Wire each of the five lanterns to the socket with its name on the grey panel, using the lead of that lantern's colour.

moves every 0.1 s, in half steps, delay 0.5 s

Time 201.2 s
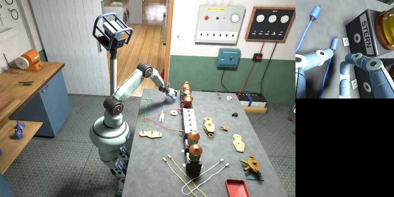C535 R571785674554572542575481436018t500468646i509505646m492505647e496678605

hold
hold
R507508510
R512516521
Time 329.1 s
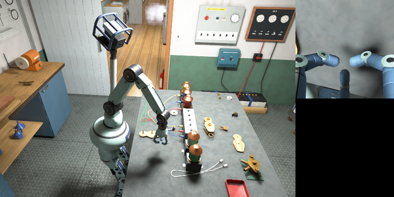C535 R526775504498600500471499404021t500481632i516509632m484509632e478650535

R520502446497556499500
R520504441499556498500
R519506439499556498500
R522512436499556498500
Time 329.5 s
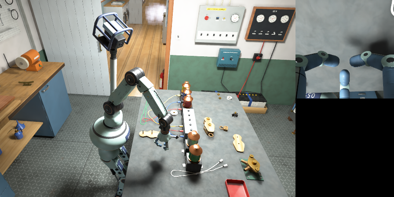C535 R530774493498600500434499425021t500481632i516509632m484509632e481653529

R523518430499554498500
R524530428499546498500
R523540430499536498500
R517540449497520499500
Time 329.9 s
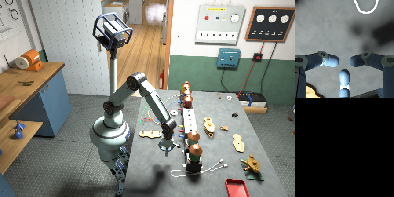C535 R535774480499600501408499460021t500481632i516509632m484509632e484658522

R511536468
R505518487
hold
R500500500
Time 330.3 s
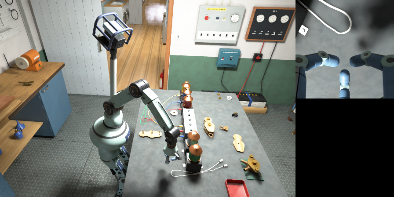C535 R540779465500600501400500499021t500481632i516509632m484509632e489667513

hold
hold
hold
R500512500
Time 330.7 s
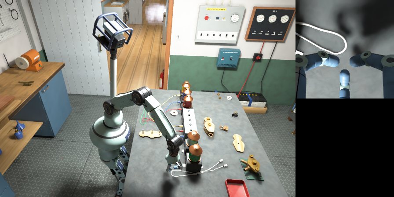C535 R543786457500600500400500508021t500481632i516509632m484509632e492674507

R500528500
R498542501
R498548501
R500540500
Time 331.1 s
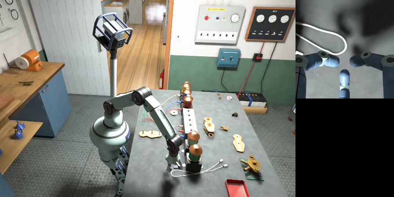C535 R543786457500600500400500508021t500481632i516509632m484509632e492674507

R500528500
R500520500
R500516500
hold
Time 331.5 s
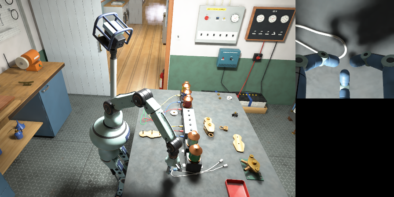C535 R543792457500600500400500508021t500481632i516509632m484509632e494677506

R500502500
hold
hold
hold
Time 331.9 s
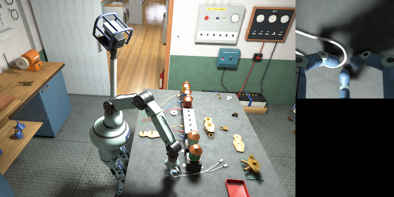C535 R543798457500600500400500508021t500481632i516509632m484509632e496681504

R500504500
R500508500
R500510500
R500500500m500500501
Rt500500501i501500501
hold
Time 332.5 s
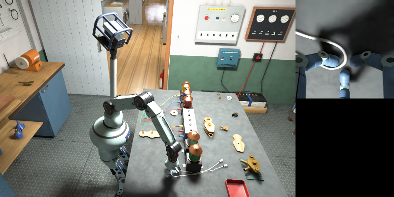C535 R543799457500600500400500508021t500481632i516509632m484509632e496681504

Ri500500501
hold
hold
R500504500t500505500i496498500m504498500
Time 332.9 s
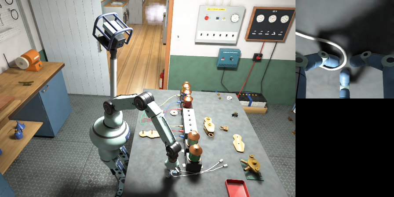C535 R543799457500600500400500508021t500481632i516509632m484509632e496682504

hold
Rt500505500i496498500m504498500
R500504500t500504500i496498500m504498500
Rt500504500i496498500m504498500
R500504500t500504501i496498501m504498501
Rt500504501i496498501m504498501
Rt500504501i496498501m504498501
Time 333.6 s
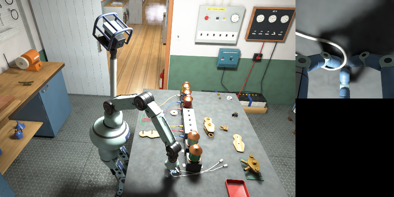C535 R543799457500600500400500508013t500486632i513507632m487507632e496682504

Rt500505500i495497500m504497500
Rt500504499i499499499m505497499
Ri497498497m503498497
Rt500505496i493496495m506496495
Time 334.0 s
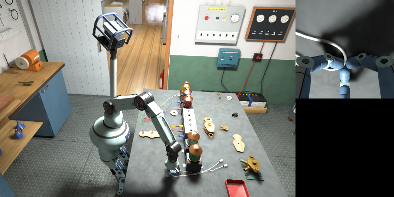C535 R543799457500600500400500508004t500490633i509506632m491505632e496682504

Rt500507495i490494493m509494493
Rt500507495
R500506500
R500496500
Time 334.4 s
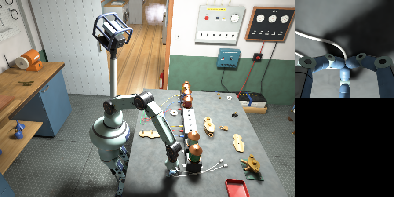C535 R543799457500600499400500508003t500492634i509506634m492505634e496681504

R500484500
R500466496i490494493
R499452489
R500436478497496499500
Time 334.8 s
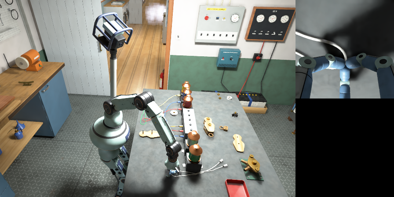C535 R543799457500600499400500508002t500492634i509506634m492505634e496681504

R500422464492490497500
R498412452483478497500
R498408445476468496500
R498410447473462495500
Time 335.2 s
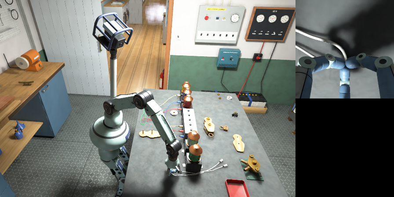C535 R543794456500600500400500508002t500492634i509506634m492505634e495679505

R497410450471460496500
R497412457471458495500
R495408462469456495500
R493406468471458496500
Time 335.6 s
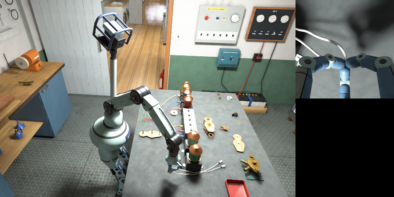C535 R543777448503600491400502496002t500492634i509506634m492505634e490673507

R495400471471460496500
R493396477476464496500
R489390483480470496500
R480386492488484499500
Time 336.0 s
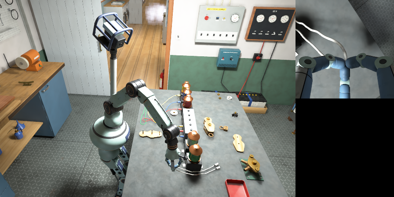C535 R542757437513595472406502465002t500492634i509506634m492505634e483663512

R476386501496498500500
R470388511
R465394520
R459396529500502500500
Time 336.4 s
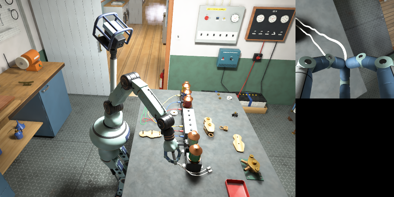C535 R541735431525588460421495439002t500492634i509506634m492505634e474654518

R457400539
R465408555
R474418573501496502500m509495493
R486434589501490502500
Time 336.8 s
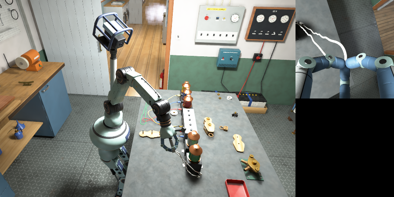C535 R535710432527586457423493437002t500492634i509506634m492505634e467648525

R496446605502486499500
R507464613502484499500
R514476614501480502500
R519486607501480502500
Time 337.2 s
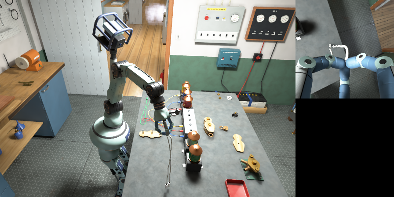C535 R527689442527586457422493438002t500492634i509506634m492504634e458642535

R520490599503480501500
R518494585502480499500
R514494573502482499500
R514494569502484499500
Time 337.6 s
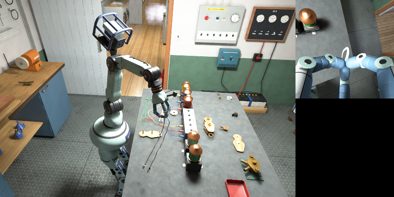C535 R526678465531586460429493429002t500492634i509506634m492504634e449638550

R515494566502484499500
R514496564503484501500
R511494559501486502500
R507496546500488500500
